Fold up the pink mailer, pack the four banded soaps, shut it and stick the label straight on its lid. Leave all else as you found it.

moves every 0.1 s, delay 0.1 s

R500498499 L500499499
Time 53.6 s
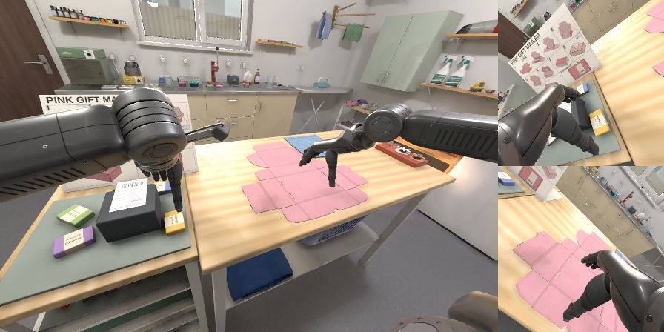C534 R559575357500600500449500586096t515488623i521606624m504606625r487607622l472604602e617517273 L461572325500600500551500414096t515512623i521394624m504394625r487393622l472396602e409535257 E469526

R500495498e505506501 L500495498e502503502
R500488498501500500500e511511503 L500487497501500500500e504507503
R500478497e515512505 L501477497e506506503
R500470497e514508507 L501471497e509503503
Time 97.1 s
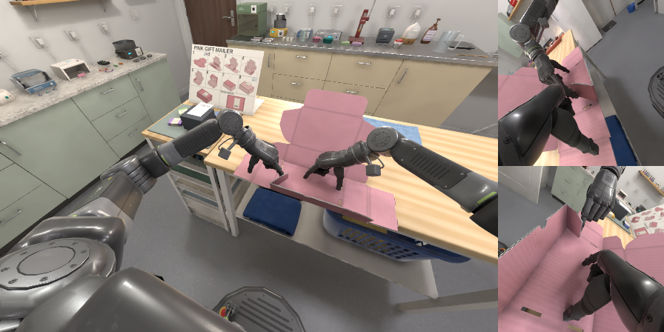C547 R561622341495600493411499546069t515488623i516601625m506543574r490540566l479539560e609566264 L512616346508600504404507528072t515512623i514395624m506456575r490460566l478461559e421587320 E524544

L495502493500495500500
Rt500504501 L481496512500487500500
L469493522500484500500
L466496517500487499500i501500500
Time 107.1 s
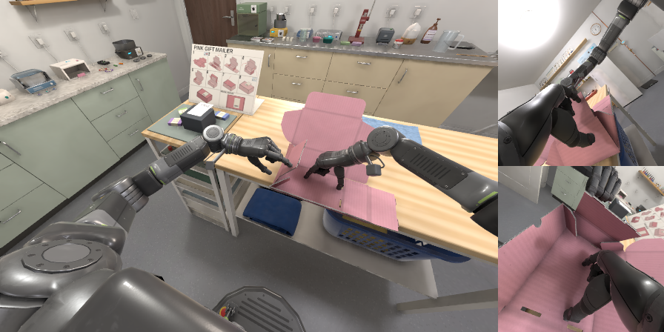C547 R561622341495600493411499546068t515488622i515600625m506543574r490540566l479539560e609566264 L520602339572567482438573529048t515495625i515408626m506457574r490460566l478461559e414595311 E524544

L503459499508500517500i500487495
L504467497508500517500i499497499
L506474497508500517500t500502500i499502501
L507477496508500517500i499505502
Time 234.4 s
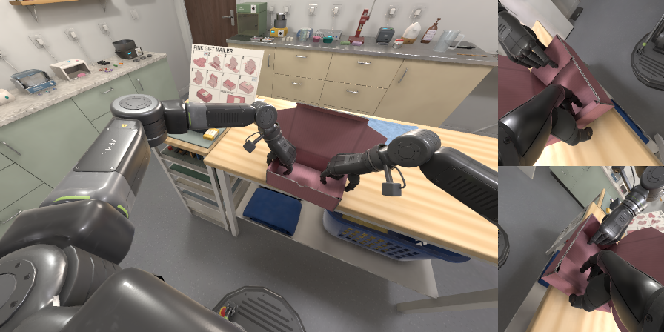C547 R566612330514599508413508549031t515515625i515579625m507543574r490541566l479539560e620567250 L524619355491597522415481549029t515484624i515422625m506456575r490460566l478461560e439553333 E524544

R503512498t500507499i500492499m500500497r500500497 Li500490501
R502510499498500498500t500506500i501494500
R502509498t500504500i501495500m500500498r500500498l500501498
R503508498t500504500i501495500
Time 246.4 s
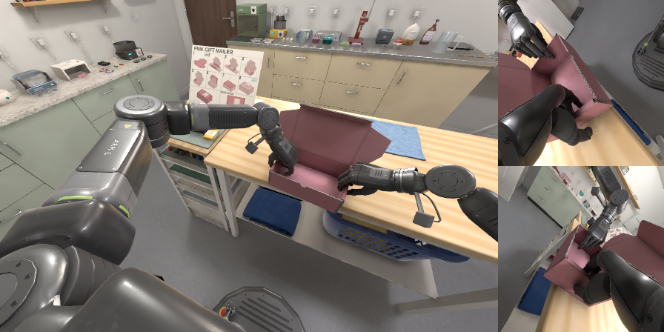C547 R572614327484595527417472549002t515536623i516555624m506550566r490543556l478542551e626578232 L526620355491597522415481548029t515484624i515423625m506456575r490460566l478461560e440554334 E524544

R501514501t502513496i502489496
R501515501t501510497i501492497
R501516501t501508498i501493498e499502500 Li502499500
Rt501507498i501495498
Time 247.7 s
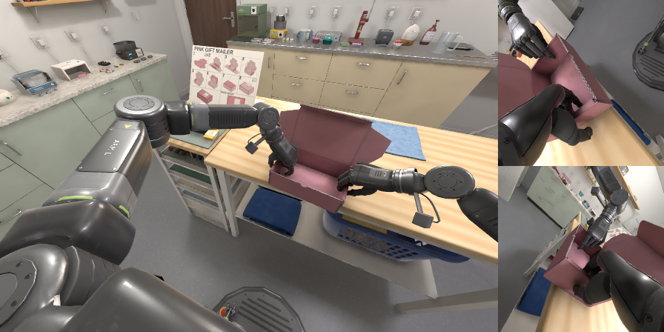C547 R572614327484595528417471549003t515534624i516555624m506549566r490542558l478541552e626578232 L526620355491597522415481548029t515484624i515423625m506456575r490460566l478461560e440554334 E524544

Rt500505499
Rt501513496i501491497m500496502r500500501l501499501
Rt502523492i503482492
Rt504531487i505475487m500497501r500500499l501500500
R502516500t504531486r499501498l500501499 Li503500501
Ri505475487m500498500
Rr500501498l500501499
Rl500501499
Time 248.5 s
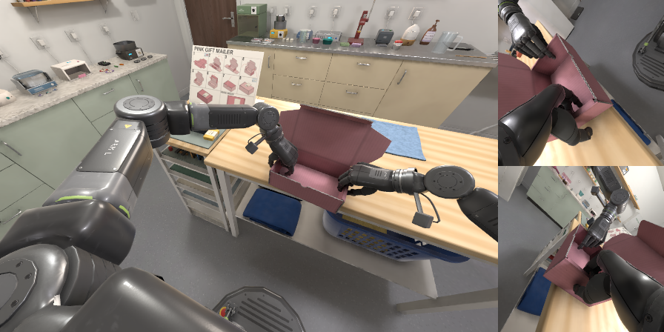C547 R572614327484595528417472549001t515535624i517554624m506549565r490543557l478541552e626578232 L526620355491597522414481548029t515484624i515423626m506456575r490460566l478461560e440554334 E524544

Ri505475486m500498500
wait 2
R500511500494500494500 Li502499500
R500507500490500487500 L497505500t500498500i501502500
R499503501487500482500 L496485500t500495500i500505500m500500499l501500499
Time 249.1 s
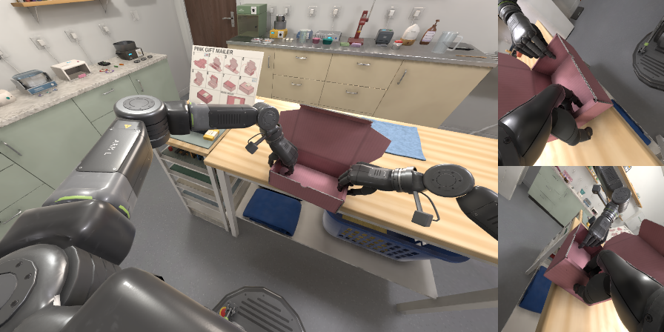C547 R572614327488596525416477550000t515536623i517555624m506549564r490543556l478542551e626577233 L526620355491597522414481548029t515484624i516423625m506456575r490460566l478461560e440554334 E524544

R499500500488500483500i505474486m500498500 L496462500t501489499i501512499m500500497r500500497l501500498
R500499499492500488500m500498500 L498440501t501482497i501519496r500500497l501500497e495471498
R501499498496501493500 L497436500500498500500t500503500i499497500m500500501r500501500l500500501e495468497
R500499498497500494500 L493450501498491499500t499508501r500500502
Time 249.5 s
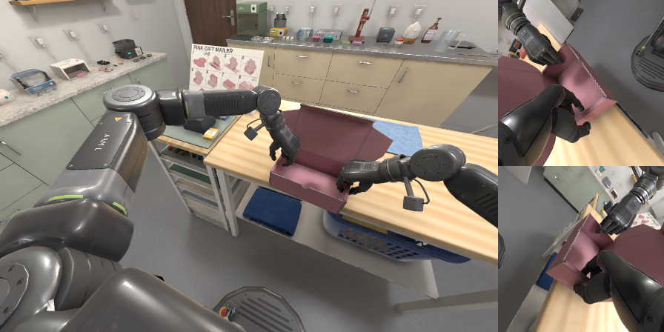C547 R572614325506599512414499551000t515536624i517554624m506546563r490543556l478542551e625570239 L524606354489597522415480549009t516471623i517437624m506456572r490460564l479461558e439548332 E524544

R499498499496500492500 L489467504497484497500l500500502
R497497501495500490500 L486484507495480496500
R497497503494500490500 L484491508495479495500
R496496512496498493500 L483495507495479495500
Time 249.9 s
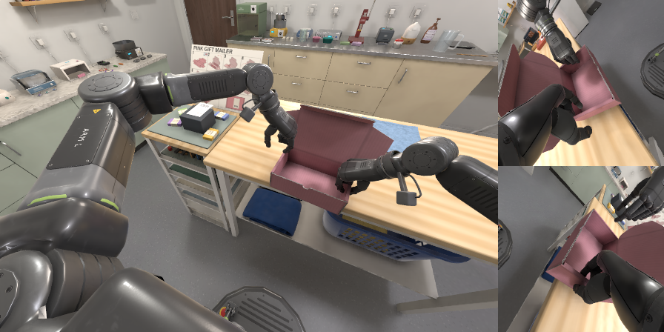C547 R572614326516598507415510551000t515535624i517553623m506546563r490543556l478542551e623568244 L520594356489598516406485531026t515481624i515425626m506456574r490460566l479461560e433541331 E524544

R497497522498497497500i505477488 L484495507496479495500
R496496528500496499500 L484495506496479496500e479496493
R497497531500495500500t504531485 L485495506496479496500e479495492
R497498531500495499500 L484495506496479496500e480496492
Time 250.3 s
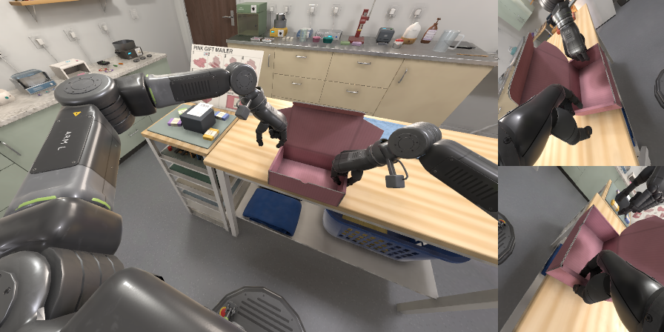C547 R571612334520598505413515548000t515535624i517553623m506546563r490543556l478542551e619566252 L514592358492599507400492505026t515482624i515425626m506456574r490460566l479461560e424541328 E524544

R497500531500495499500e478496527 L484495507495479495500e480499492
R496500531500496499500e476497527 L484495507495478495500
R497501528500496500500e477497524 L484495506496479496500
R498503519 L485495506496479496500
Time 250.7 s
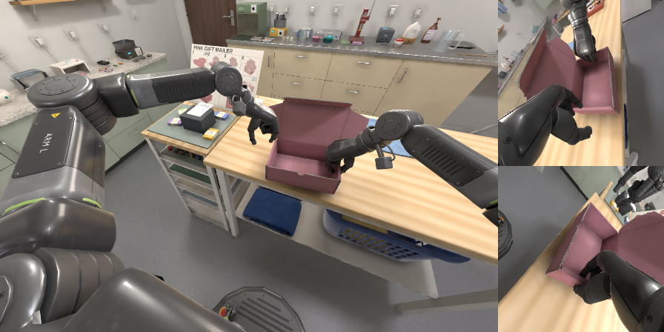C547 R570612346520598505411516542000t514535624i517553623m506546563r490543556l478542551e611565262 L509591361497600500403497477026t515482624i515425626m506456574r490460566l479461560e417540325 E524544

R500505508t503524491i503483492 L485495506496479496500
Rt501509498i501494498 L485495506495479495500
R501498498t500499500i500501500 L484494505495479495500
R501477498 L484495505496479496500
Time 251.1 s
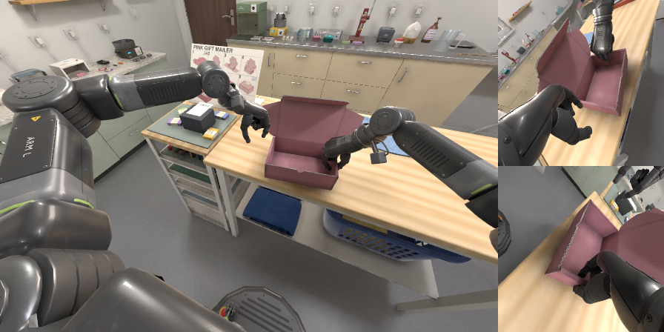C547 R570614349519598506410515541001t514534625i518553623m506546563r490543556l478542551e606565266 L503589363504600494412501452026t515482624i515425626m506456574r490460566l479461560e410539321 E524544

R502456497500501501500t500502499i499500500 L484495506496479496500
R509450493500506505500t500501499i499500500 L485495506496479496500e488496491
R518462487498512509500t500498499i499503500 L484495506495479496500
R526479483497516512500t501490500i499513501m500500502r500498504l500500502 L485494505495478496500
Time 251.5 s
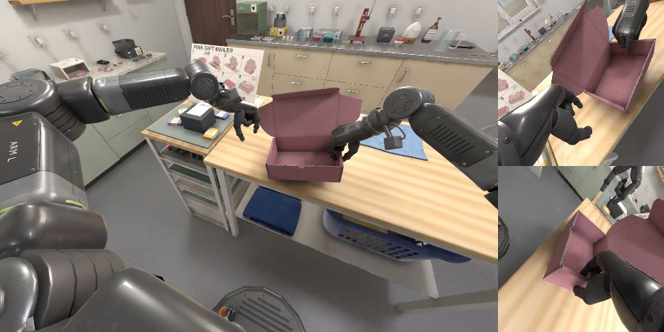C547 R572600348516599505411512544003t514533624i516555624m506546563r490543556l478542551e608560265 L497587366512599490429502430026t515482624i515425626m506456574r490460566l479461560e405539318 E524544

R527487482497517513500t502483500i499522501m500497505r500499503l501498505e522501475 L485494505496479496500
R527494481497517513500t501486500m500497506r500497504l500498503e522504472 L485495505496479496500
R526494481497517514500t501493500i500509500m500499507r500499505l501498505e521504472 L485496505496480496500
R526495481497517514500t500499500i500501500m500500506l500500503 L490497503497486497500
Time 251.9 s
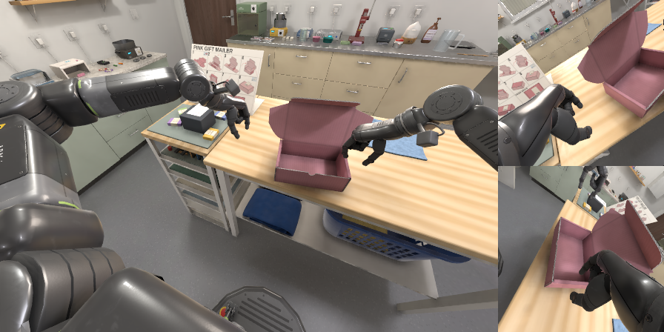C547 R581595342500600499422501563027t515518624i515576625m506543568r490541560l478540555e616560256 L492586368521597489451501413026t515482624i515425626m506456574r490460566l479461560e400539315 E524544

R528494481496518514500r500500504
R527494481496518514500m500500503l500500502 L500498499
R527495481496518514500r500500502l500499502
R527495481497517513500
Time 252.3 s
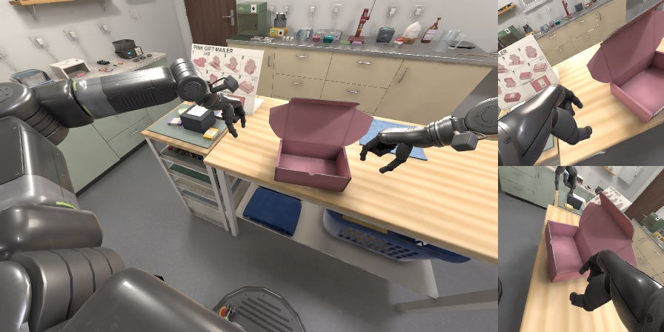C547 R590593335481598497439491579027t515518624i515575625m506543574r490540565l478540558e624562245 L490585369524597489459500409026t515482624i515425626m506456574r490460566l479461560e399539314 E524544

R527495481497517513500
R526495481497517513500
R526495480497518514500
R526495480497518514500
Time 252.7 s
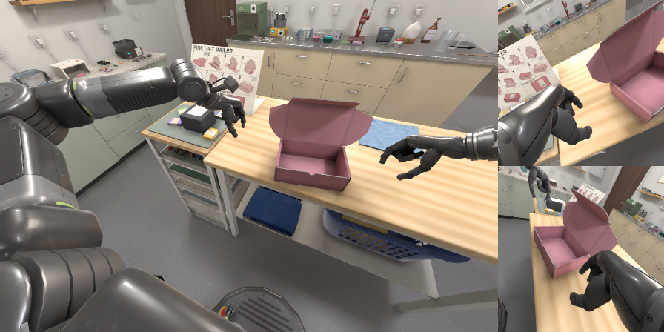C547 R599592328464593499461486591027t515518624i515575625m506543574r490540566l478539560e628564233 L490585369524597489459500409026t515482624i515425626m506456574r490460566l479461560e399539314 E524544

R527495480497518514500e508500467
R526495480497517513500e507497468
R526495480497517513500
R525496480497517513500
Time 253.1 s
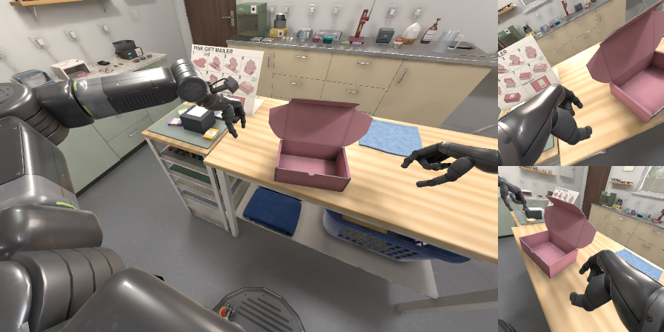C547 R609590321449586506485485598027t515518624i515575625m506543574r490540566l478539560e632565221 L490585369524597489459500409026t515482624i515425626m506456574r490460566l479461560e399539314 E524544

R526495480497517514500
R525495480497518514500
R525495480497518514500
R524495480497517513500
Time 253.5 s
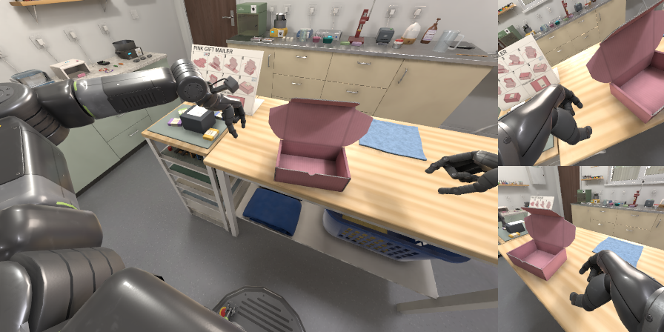C547 R618588315437576516511489599027t515518624i515575625m506543574r490540566l478539560e633564209 L490586369524597489459500409026t515482624i515425626m506456574r490460566l479461560e399539314 E524544

R523496481497516513500
R515496487498511509500
R507498494
hold
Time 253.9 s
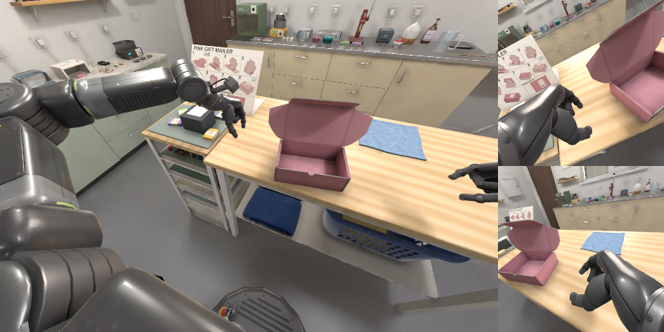C547 R625587309430567526530495595027t515518624i515575625m506543574r490540566l478539560e633563199 L490585370524597489459500409026t515482624i515425626m506456574r490460566l479461560e399539314 E524544

hold
hold
R499499499
hold
R498498498 L498499499
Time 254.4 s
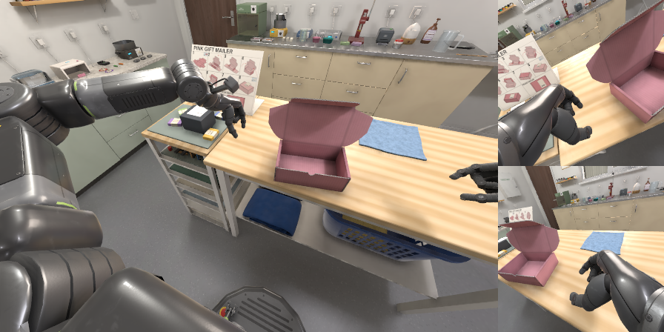C547 R625587309430567525530495595027t515518624i515575625m506543574r490540566l478539560e633563199 L490586369524597489459500409026t515482624i515425626m506456574r490460566l479461560e399539314 E524544

hold
hold
hold
B500501500
B504507500
